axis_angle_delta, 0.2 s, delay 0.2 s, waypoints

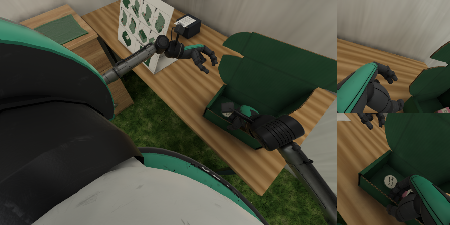R 360 -29 846, -11 16 -98, 99 9 -10, 10, tips 15 34 124, 23 59 126, 6 59 125, -10 40 66, -21 39 60. L 525 153 905, -7 -86 -51, -100 8 0, 45, tips 15 -17 125, 23 -76 126, 7 -77 125, -10 -41 66, -21 -39 59. Base. Head 35 59. Camera 94 39 1308, 34 30 -89, 57 -82 -5

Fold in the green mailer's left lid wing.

right position: -0.1 0.1 -0.2; rotation: 0.82 0.26 -0.51 0.5; gripper: 0.0; thumb: 0.0 0.7 0.0; index: 0.0 -0.4 -0.1; middle: 0.0 -0.9 0.0; ring: 0.0 0.0 0.0; little: 0.0 0.0 -0.1
left position: 0.0 0.0 0.0; rotation: 0.81 0.39 0.44 0.6; gripper: 4.5; thumb: 0.0 0.0 0.0; index: 0.0 0.0 0.0; ring: 0.0 0.0 -0.1; little: 0.0 0.0 0.0
base: 0.0 0.0 0.0
head: -0.1 0.0
